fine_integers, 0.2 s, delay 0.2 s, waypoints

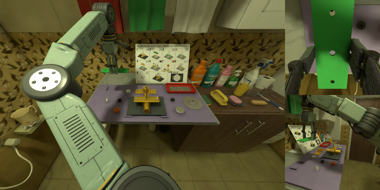R 757 207 195, 1 1 -100, -100 -6 -1, 55. Base. Camera 241 6 439, 76 6 -65, 7 -100 0
75678,20669,19525,-22829,21396,-43,5504,0,0,0

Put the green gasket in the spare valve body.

70721,12421,19974,-22879,21492,40,3929,2,4,1
